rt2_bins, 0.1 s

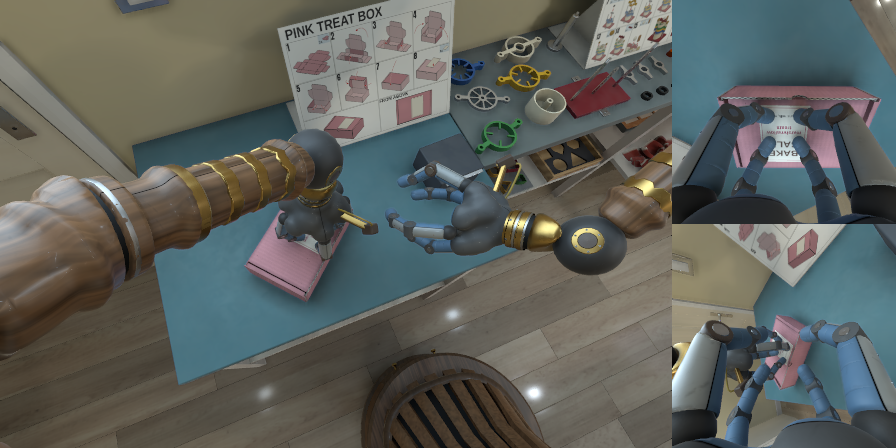R 601 101 187, 65 56 -51, -64 6 -76, 69, tips 0 -44 179, 45 0 179, 0 44 179, -44 0 179. L 643 275 83, 2 2 -100, -100 -1 -2, 45, tips 0 32 179, 32 0 179, -1 -32 179, -32 0 178. Base. Camera 384 326 763, 35 -13 -93, -31 -95 2

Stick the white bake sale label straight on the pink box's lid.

0 128 128 128 128 128 128 165 128 128 128 128 128 128 128 128 128 128 128 128 128 127 128 128 128 128 196 128 128 128 128 128 128 128 128 128 128 128 128 128 128 128
